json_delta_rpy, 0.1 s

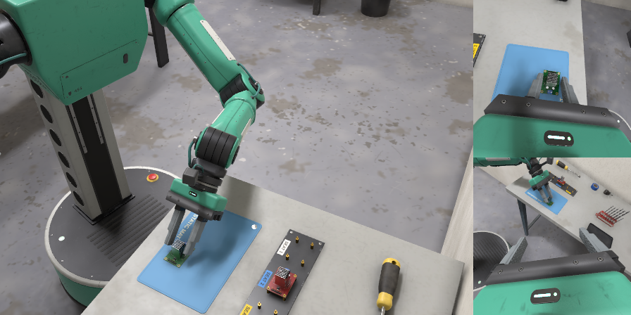R 387 -401 1062, 63 45 -63, 75 -55 36, 110. L 633 -184 850, 15 -71 -69, -98 -20 0, 37. Camera 1149 -515 1623, -53 52 -67, 72 69 -3

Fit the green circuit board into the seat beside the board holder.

{"left": {"grip": 0.13}}
